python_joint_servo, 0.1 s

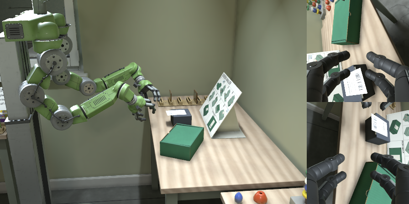R joints -16 -38 65 85 41 -82 32, 510 -8 935, 56 45 -69, 79 -3 62, 44, tips 18 -30 146, 18 30 147, -18 30 146, -18 -30 147. L joints 18 -8 53 62 89 -114 -12, 575 151 939, 37 -70 -61, -59 33 -74, 28, tips 18 22 146, 18 -22 146, -18 -21 146, -18 22 146. Torso joints 708. Base. Camera 263 -1640 1599, 16 93 -34, 98 -18 -2
right.servo_j([-0.271, -0.658, 1.132, 1.481, 0.719, -1.438, 0.555])
right.gripper.move(0.044)
right.move_thumb(0.018, -0.030, 0.146)
right.move_index(0.018, 0.030, 0.147)
right.move_middle(-0.018, 0.030, 0.146)
right.move_ring(-0.018, -0.030, 0.147)
left.servo_j([0.317, -0.132, 0.923, 1.078, 1.549, -1.984, -0.201])
left.gripper.move(0.028)
left.move_thumb(0.018, 0.022, 0.146)
left.move_index(0.018, -0.022, 0.146)
left.move_middle(-0.018, -0.021, 0.146)
left.move_ring(-0.018, 0.022, 0.146)
torso.move(0.708)
base.move(0.000, 0.000, 0.000)

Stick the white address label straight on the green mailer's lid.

right.servo_j([-0.267, -0.662, 1.133, 1.485, 0.724, -1.439, 0.551])
right.gripper.move(0.045)
right.move_index(0.018, 0.030, 0.146)
right.move_middle(-0.018, 0.031, 0.147)
left.servo_j([0.314, -0.135, 0.926, 1.082, 1.548, -1.984, -0.197])
left.move_middle(-0.018, -0.021, 0.147)
left.move_ring(-0.018, 0.021, 0.146)
base.move(0.001, 0.001, -0.002)
